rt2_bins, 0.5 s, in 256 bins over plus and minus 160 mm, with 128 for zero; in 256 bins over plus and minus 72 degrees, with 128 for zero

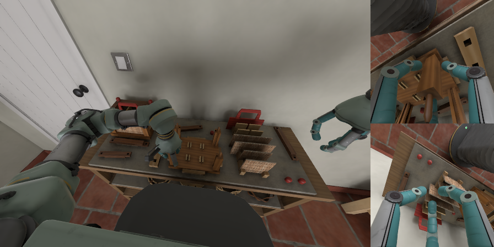R 375 -376 266, 0 0 -100, 0 100 0, 26, tips 0 -21 146, 18 10 146, -18 10 146. L 364 100 91, 0 -7 -100, 0 100 -7, 43, tips 0 28 146, 26 -15 146, -26 -14 147. Base. Camera 105 9 568, 69 9 -72, 13 -99 0

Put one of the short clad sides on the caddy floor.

0 127 133 124 128 128 137 208 128 128 128 128 128 128 128 128 128 128 128 141 128 128 128 177 128 128 128 128 128 128 128 128 128 128 128 128
